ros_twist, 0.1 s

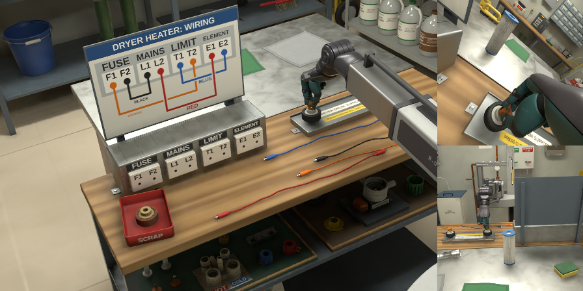R 811 -14 86, 1 1 -100, 100 -5 1, 8, tips 15 35 121, 24 57 122, 7 59 122, -8 29 64, -17 31 57. Base. Camera -478 804 1000, 77 -30 -57, -42 -90 -9

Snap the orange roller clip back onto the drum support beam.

twist: {linear: {x: 0.000, y: 0.000, z: 0.000}, angular: {x: 0.00, y: 0.00, z: 0.00}}
gripper: {position: 0.000}
thumb: {thumb_x: 0.000, thumb_y: 0.000, thumb_z: 0.000}
index: {index_x: 0.000, index_y: 0.000, index_z: 0.000}
middle: {middle_x: 0.000, middle_y: 0.000, middle_z: 0.000}
ring: {ring_x: 0.000, ring_y: 0.000, ring_z: 0.000}
little: {little_x: 0.000, little_y: 0.000, little_z: 0.000}
cmd_vel: {linear: {x: 0.000, y: 0.000}, angular: {z: 0.00}}
